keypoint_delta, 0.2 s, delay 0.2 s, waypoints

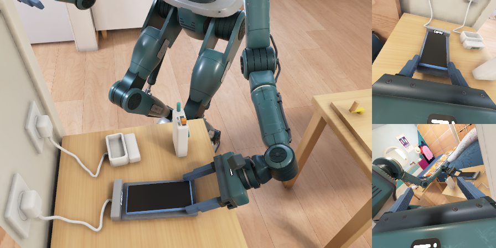R -306 290 725, 84 7 -54, -52 36 -77, 110. L 27 583 346, -89 46 -8, -9 1 100, 72. Camera 615, 2 72 69, 100 -3 0

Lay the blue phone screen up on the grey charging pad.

R500500500 L498507503502502487502502507
